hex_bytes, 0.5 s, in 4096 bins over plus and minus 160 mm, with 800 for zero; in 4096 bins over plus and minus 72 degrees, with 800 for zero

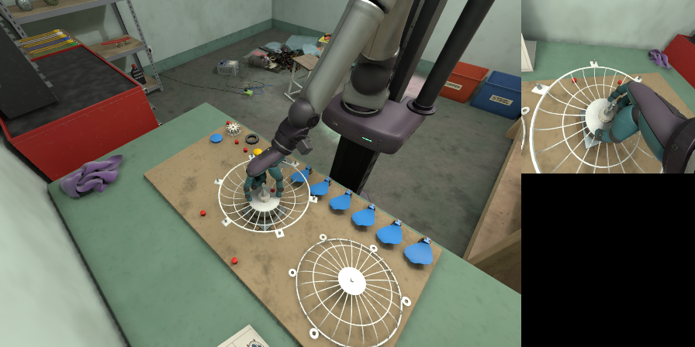R -8 525 375, 5 94 -33, -99 0 -14, 44, tips 15 7 124, 15 87 125, 6 45 62, -10 42 56, -22 41 51. Base. Camera 626, -2 76 65, 100 3 0

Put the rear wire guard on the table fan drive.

8008008008008008006697F46A680E7F695C80E8007FA87C80A7E78778037F183D800800800
